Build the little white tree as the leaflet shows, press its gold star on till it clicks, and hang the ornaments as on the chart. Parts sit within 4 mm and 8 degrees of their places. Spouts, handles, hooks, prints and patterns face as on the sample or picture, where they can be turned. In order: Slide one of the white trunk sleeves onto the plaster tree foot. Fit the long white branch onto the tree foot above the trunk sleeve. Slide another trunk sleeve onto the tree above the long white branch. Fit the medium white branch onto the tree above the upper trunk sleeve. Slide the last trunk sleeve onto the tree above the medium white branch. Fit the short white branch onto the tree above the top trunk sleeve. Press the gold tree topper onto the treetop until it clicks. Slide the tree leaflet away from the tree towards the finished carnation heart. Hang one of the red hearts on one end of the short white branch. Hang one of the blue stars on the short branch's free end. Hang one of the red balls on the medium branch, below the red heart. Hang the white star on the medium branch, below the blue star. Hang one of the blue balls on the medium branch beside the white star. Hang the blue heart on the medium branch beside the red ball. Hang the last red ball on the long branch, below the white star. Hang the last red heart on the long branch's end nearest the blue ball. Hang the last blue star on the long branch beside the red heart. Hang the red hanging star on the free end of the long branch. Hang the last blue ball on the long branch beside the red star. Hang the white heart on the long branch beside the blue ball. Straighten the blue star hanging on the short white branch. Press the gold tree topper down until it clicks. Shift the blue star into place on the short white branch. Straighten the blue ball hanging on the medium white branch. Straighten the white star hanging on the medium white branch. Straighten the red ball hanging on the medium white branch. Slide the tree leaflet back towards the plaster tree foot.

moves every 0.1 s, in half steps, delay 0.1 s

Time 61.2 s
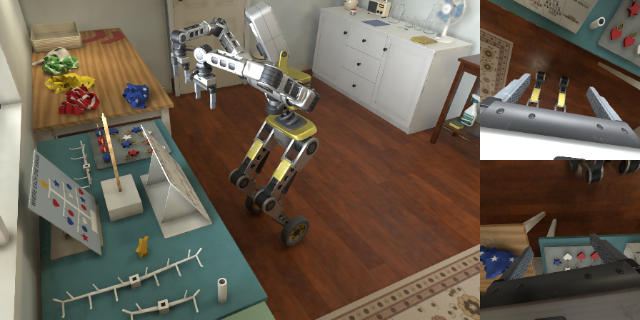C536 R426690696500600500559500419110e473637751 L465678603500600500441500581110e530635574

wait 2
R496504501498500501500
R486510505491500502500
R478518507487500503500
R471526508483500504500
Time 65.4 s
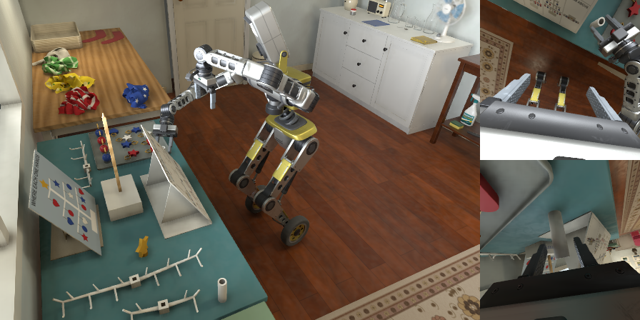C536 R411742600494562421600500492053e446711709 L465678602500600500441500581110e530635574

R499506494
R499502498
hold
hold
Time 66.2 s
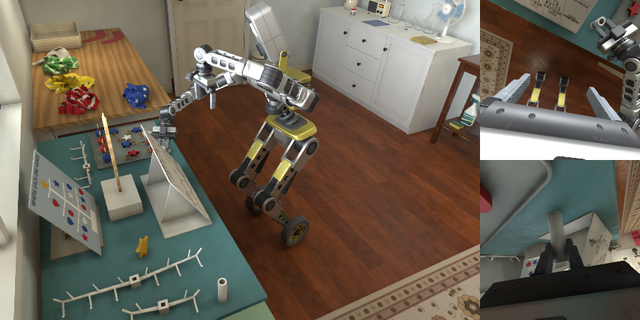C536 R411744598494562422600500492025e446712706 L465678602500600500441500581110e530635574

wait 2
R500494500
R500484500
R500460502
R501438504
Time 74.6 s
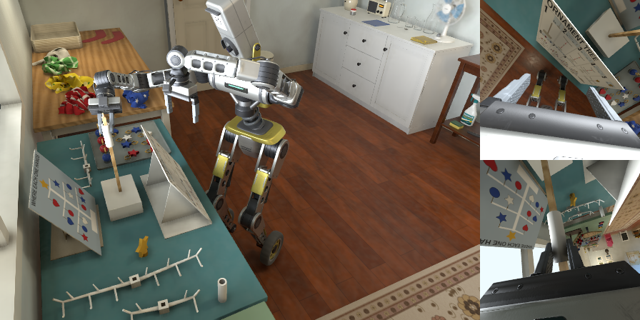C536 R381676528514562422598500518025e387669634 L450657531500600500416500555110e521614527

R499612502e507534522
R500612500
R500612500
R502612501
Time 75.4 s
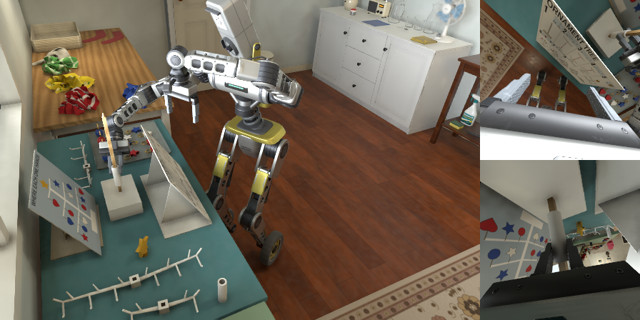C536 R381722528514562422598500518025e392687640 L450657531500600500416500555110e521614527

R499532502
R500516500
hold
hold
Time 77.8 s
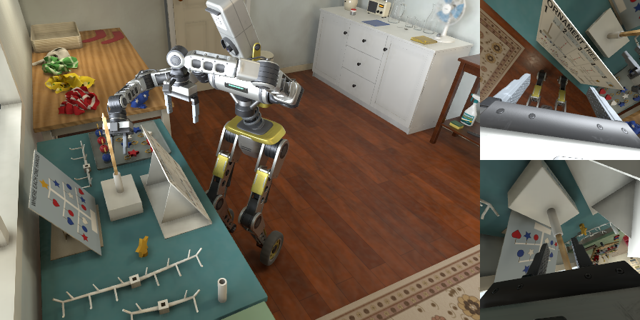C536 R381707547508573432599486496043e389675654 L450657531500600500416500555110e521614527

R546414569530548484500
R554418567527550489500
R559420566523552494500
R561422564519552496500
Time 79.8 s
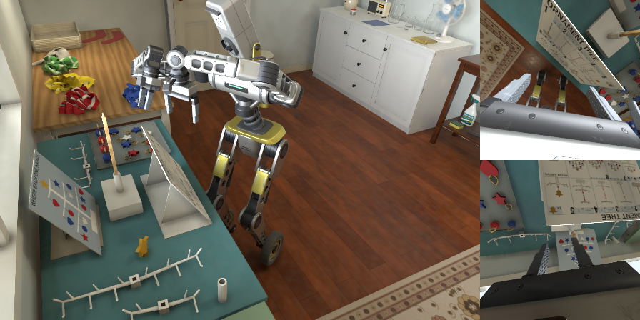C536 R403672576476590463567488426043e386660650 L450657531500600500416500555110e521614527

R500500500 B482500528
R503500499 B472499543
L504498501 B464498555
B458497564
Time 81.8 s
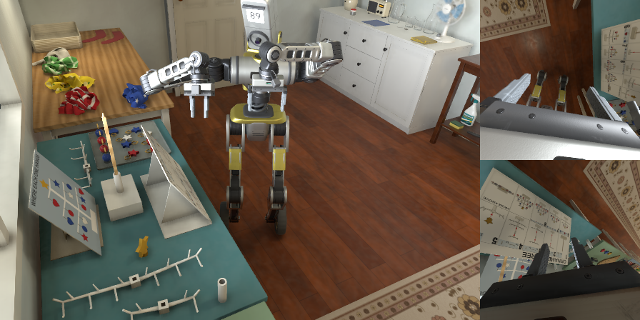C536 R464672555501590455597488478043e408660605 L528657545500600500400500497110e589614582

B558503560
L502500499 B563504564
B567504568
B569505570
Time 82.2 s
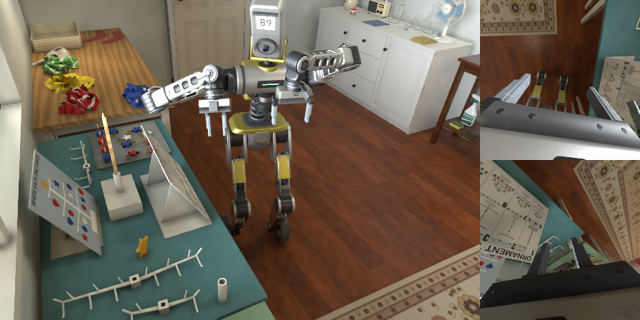C536 R485672520509590457599488495043e421660561 L550657522500600500402500480110e603614569

R502500500 B570505571
L502500502 B569505570
B568504569
B565504566
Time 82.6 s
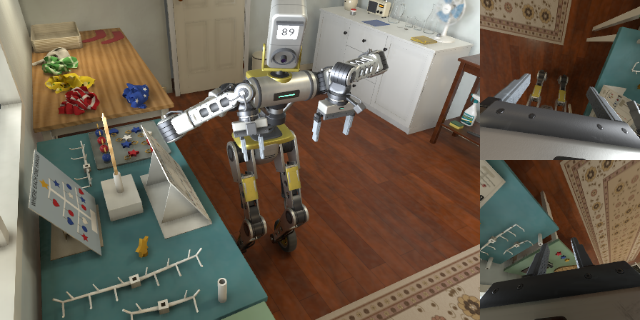C536 R519672485518590460598488516043e447660510 L581657500500600500408500460110e624614557

B560503561
B554503555
B548502549
R498498502 B541502541
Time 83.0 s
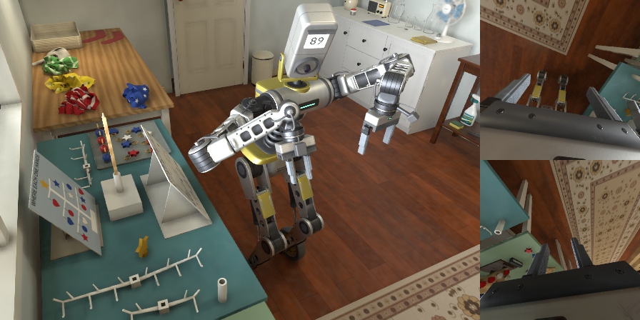C536 R553672459525590464593488533043e478660472 L612657486500600500417500444110e643614550

L498500500 B533501533
B524501524
B514500515
R496500501 B506500505
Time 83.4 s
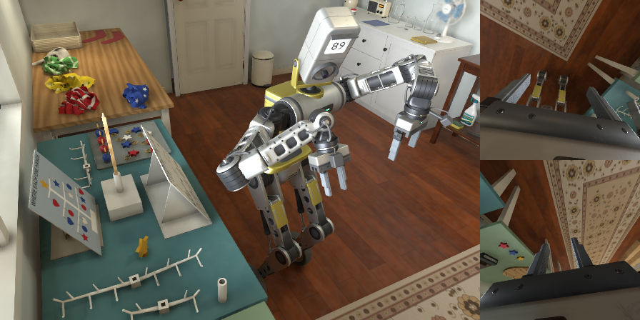C536 R575672448528590466589488543043e499660453 L631657481500600500424500435110e655614548

L496498501 B507500493
B517500481
B530499469
B542498458
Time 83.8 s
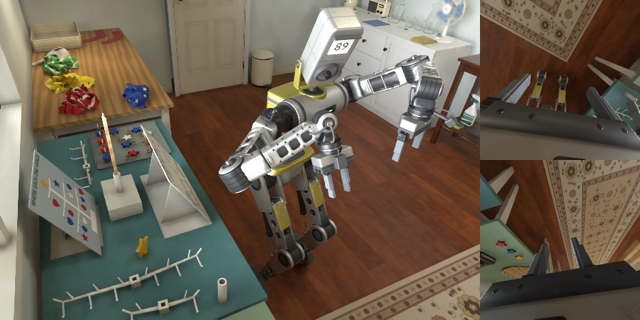C536 R575672446528589465590488542043e499660450 L631657477500600500423500437110e657614543

B552497448
R498500498 L498500498 B559497440
R498500498 B563497435
B566496432
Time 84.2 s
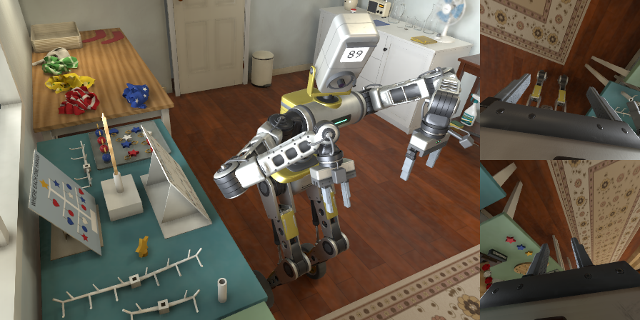C536 R570672428523590462595488528043e495660444 L630657450500600500414500449110e665614513

B566496432
B564496434
B559496439
L498500502 B552497446
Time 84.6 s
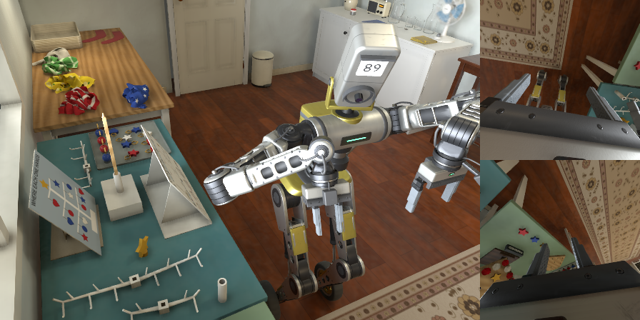C536 R558672406515590458599488508043e488660437 L622657416500600500406500467110e668614470

B544498455
B534499465
B522499476
R500500502 L503498504 B510500489
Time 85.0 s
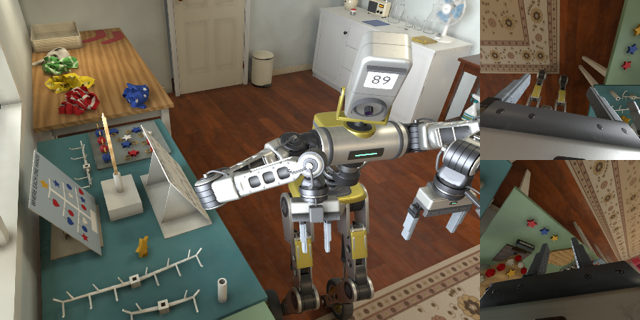C536 R547672392509590457599488494043e483660433 L612657393500600500402500480110e665614440

R503498503
hold
hold
R498502498
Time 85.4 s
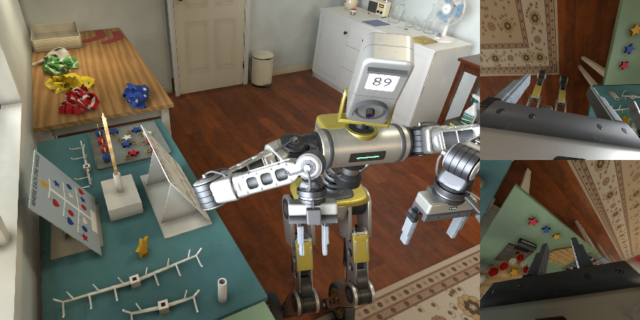C536 R546672391508590456599488493043e482660432 L611657391500600500402500482110e665614437

hold
R500500500
hold
hold
R485508506500504500500
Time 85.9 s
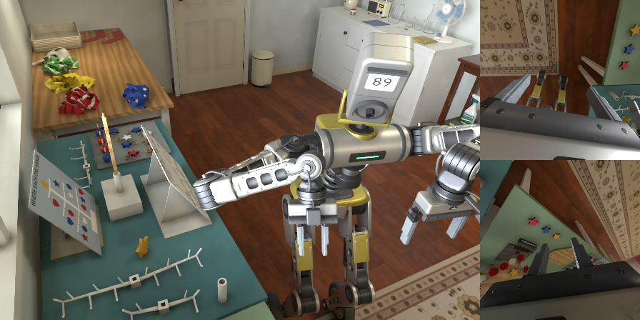C536 R546672391508590456599488492043e482660433 L611657391500600500402500482110e665614437

R466520512502508502500
R437536521504514501500
R414548528505520503503
R399554534505524503500
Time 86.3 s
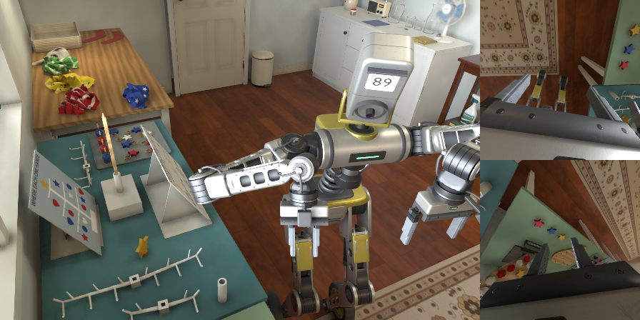C536 R539676393505590458598489486043e477659441 L611657391500600500402500482110e665614437

R395556536505524505500
R392558539505524505500
R392558541503524505500e496436636
R392556541501526506500e508450617
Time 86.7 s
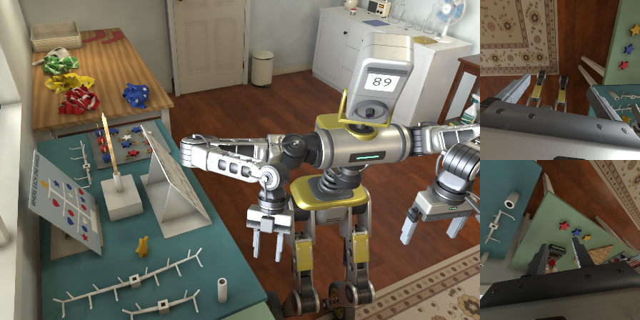C536 R517689400495592461595492469046e468649471 L610657391500600500402500482110e665614437

R392556541501526504500
R392556541501524506500
R393558543501524506500
R395558543499526506500
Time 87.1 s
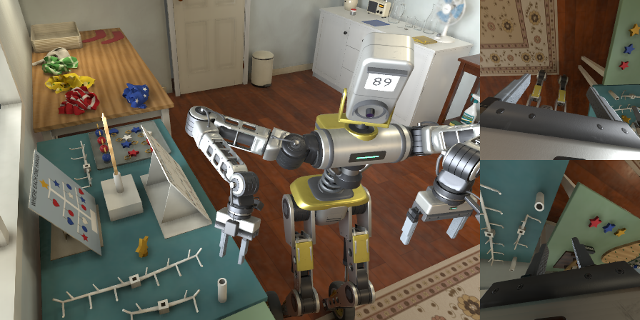C536 R494701409485592464588496452046e471639493 L611657391500600500402500482110e665614437

R393556543499526506500e517486537
R395556543500526508500e510496526
R394558541498526509500e506500515
R396558540496526509500e502504508
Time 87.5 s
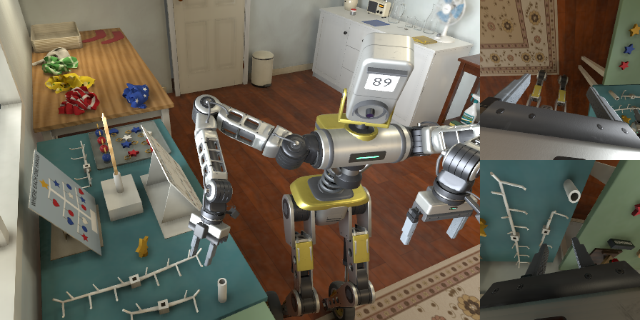C536 R471713419474591467577500436046e475635502 L611657391500600500402500482110e665614437

R395558543496528509500e497514505
R396560540494528510500e493522497
R396562538492528510500e490530494
R401560535492530510500e488538491
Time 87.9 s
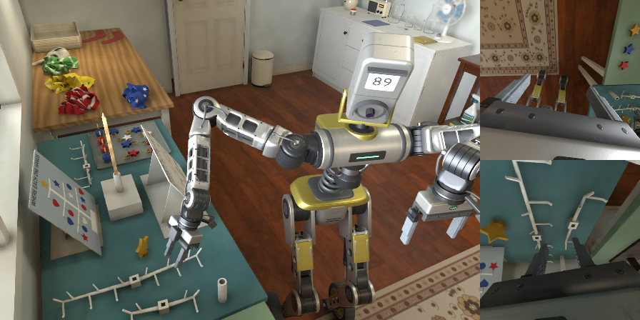C536 R448726427462588471563502422046e474638503 L611657391500600500402500482110e665614437

R409556531492530510500
R431542522492522510500
R456528512495514507500
R481512504
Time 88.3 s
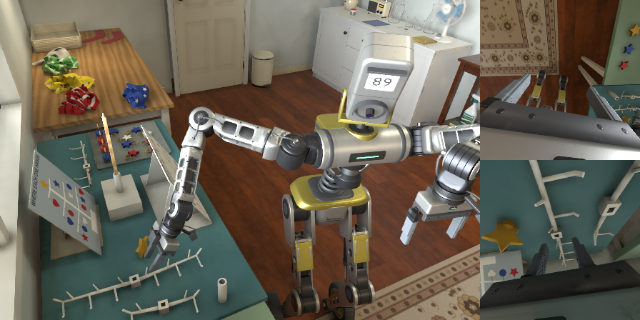C536 R429738434450583474546500411046e472645500 L610657391500600500402500482110e665614437

R494502501498502500500
hold
hold
R502500498
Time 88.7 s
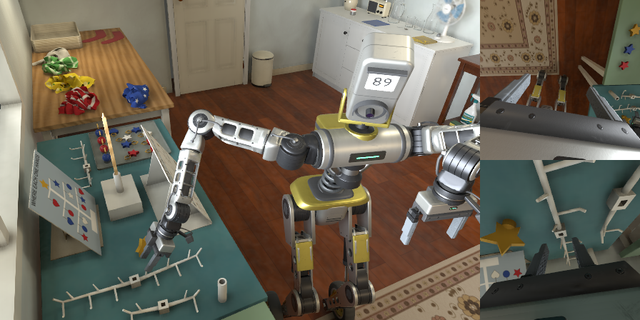C536 R426740435449582475543500410046e471647500 L611657391500600500402500482110e665614437

hold
hold
R500500498
hold
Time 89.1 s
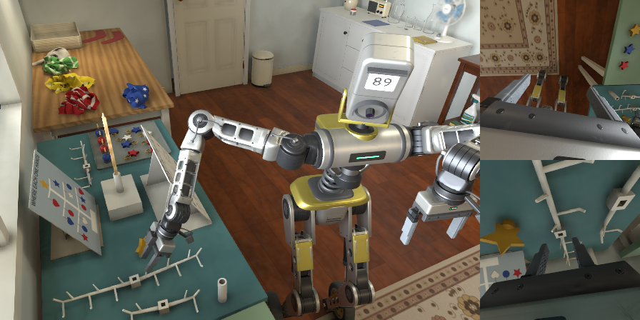C536 R427740435449582475544500410046e471647500 L611657391500600500402500482110e665614437

R500500498
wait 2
R496506499
R493516495
R486530491
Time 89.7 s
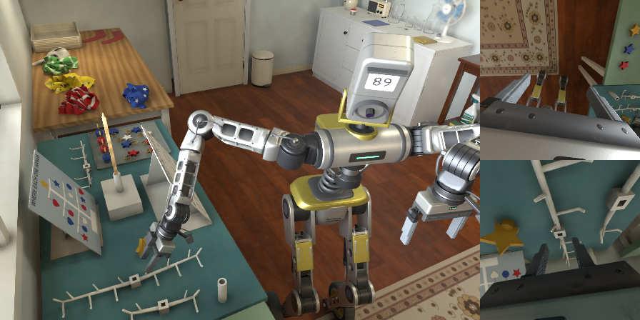C536 R426740434449582475544500410046e471647499 L611657391500600500402500482110e665614437

R479540488500502500500
R475544487
R475542487
R479536490
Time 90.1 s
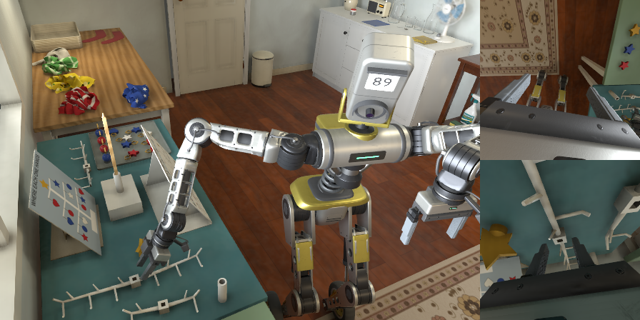C536 R422748432449582475543500410046e469651493 L610657391500600500402500482110e665614437

R484526493
R489514496
R495506497
hold
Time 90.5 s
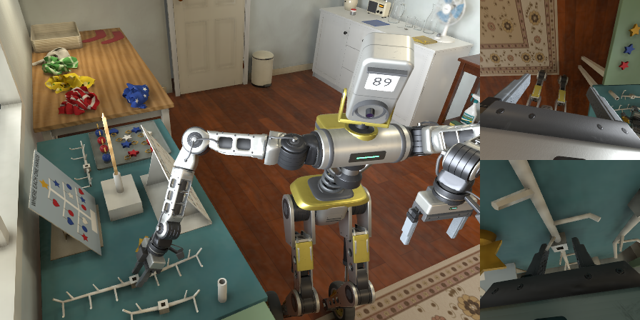C536 R418754430448582475543500410046e468654486 L610657391500600500402500482110e665614437

hold
R500500500500500502460
R500500500500500500460
R500500500500500500468
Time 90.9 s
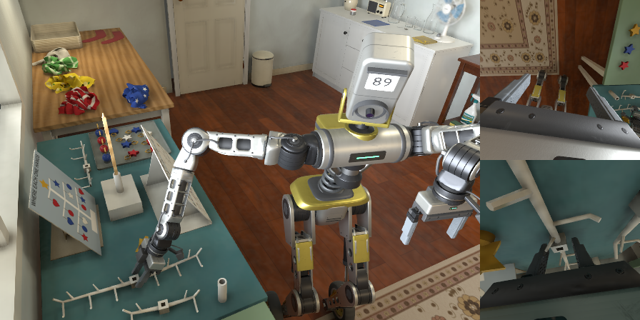C536 R418754430448582475543500410032e468655486 L611657391500600500402500482110e665614437

hold
hold
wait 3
R498500502
hold
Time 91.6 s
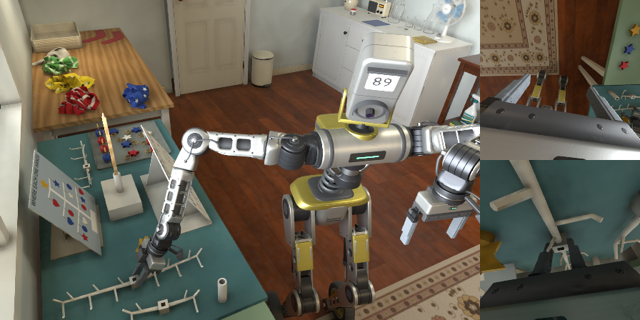C536 R418754430448582475543500410029e468655486 L611657391500600500402500482110e665614437

hold
hold
R500492500
R500482500
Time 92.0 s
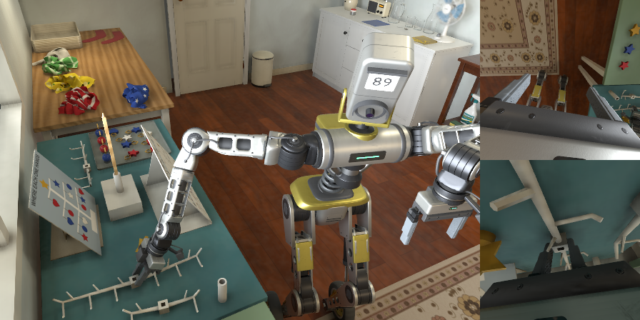C536 R418754430448582475543500410029e468655486 L610657391500600500402500482110e665614437

R503458497498500498500
R508436492493500495500
R520414481481500488500e515464556
R533400466467500483500e521460565
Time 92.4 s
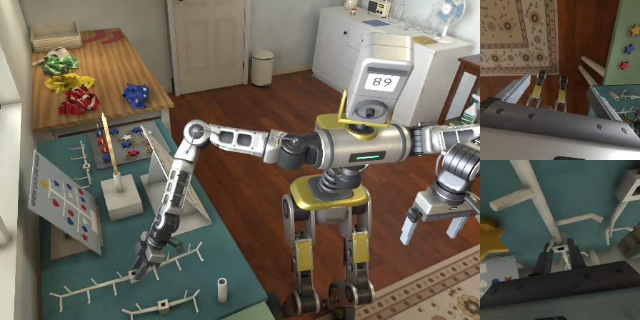C536 R420744429450582472543495410029e469650491 L610657391500600500402500482110e665614437

R543392455459498481500e525460566
R548390452457496481500e526466560
R550388451456496486500
R552388451455494490500
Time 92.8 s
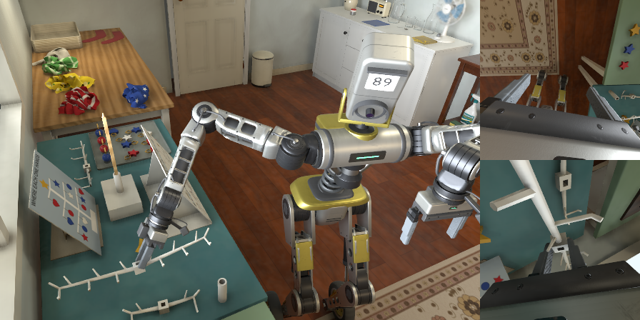C536 R429720420462576448541464416029e474642504 L610657391500600500402500482110e665614437

R557388452455494494500
R559388452458494495500
R559390454461494499500
R561392455464492504500
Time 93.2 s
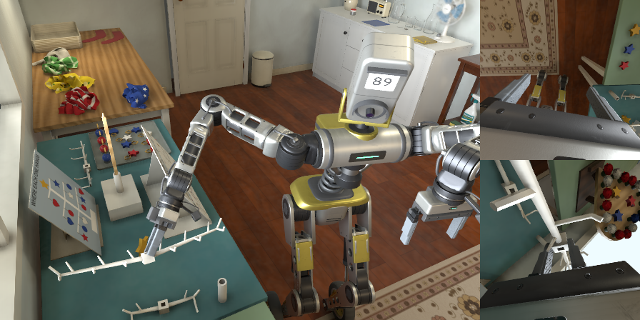C536 R441696410467558425542438434029e479641515 L611657391500600500402500482110e665614437

R564392457465492508500
R568394456468492512500
R570396457471490515500
R574400456473488516500
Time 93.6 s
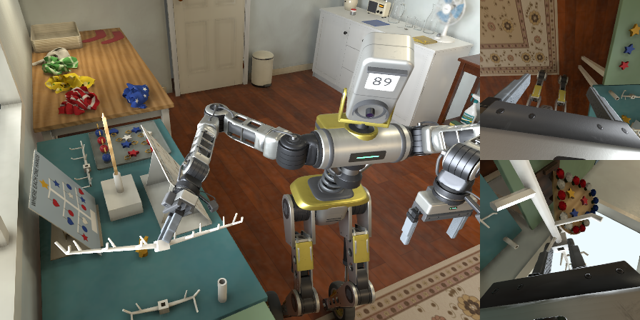C536 R455673401469535412550427453029e481651521 L610657391500600500402500482110e665614437

R576402458476488520500
R580404457479488523500
R585408458482486527500e471522443
R589414457484482530500
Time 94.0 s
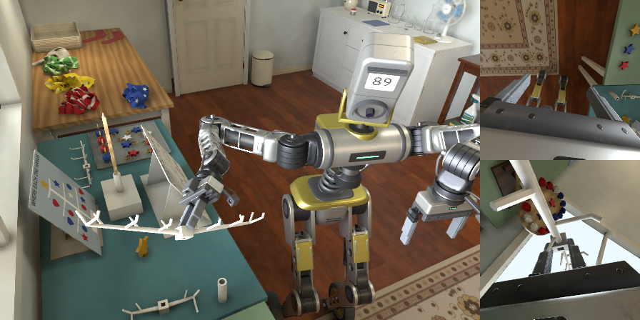C536 R472652392473515405565430471029e478660515 L610657391500600500402500482110e665614437

R593418456487480534500
R598424455492478535500
R603432456496476538500
R607438455499472539500
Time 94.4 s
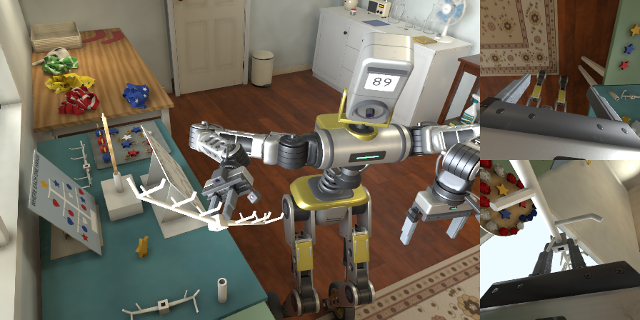C536 R492635382486502401584447487029e471658500 L610657391500600500402500482110e665614437

R611446454501468541500
R615454455504464544500
R617462455508460545500
R615472455511458547500
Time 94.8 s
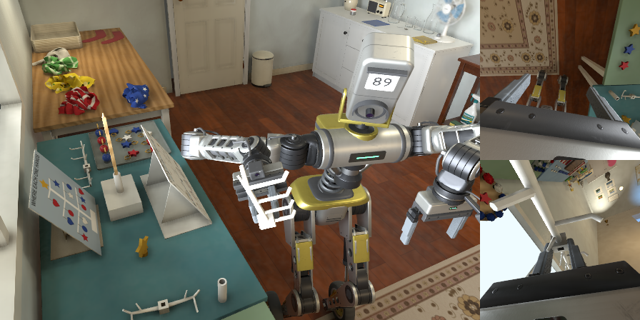C536 R516624372510504401597476509029e467653479 L610657391500600500402500482110e665614437

R613482458513456546500
R612490462516454543500e540496370
R609498465518452541500e550484380
R603506468517452539500
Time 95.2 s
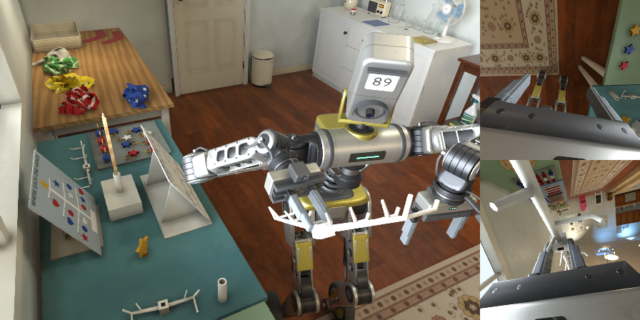C536 R540621364538523410592504540029e472653450 L610657391500600500402500482110e665614437

R598514469521452536500
R592516473522452534500
R589520475522452532500
R585526476521452530500
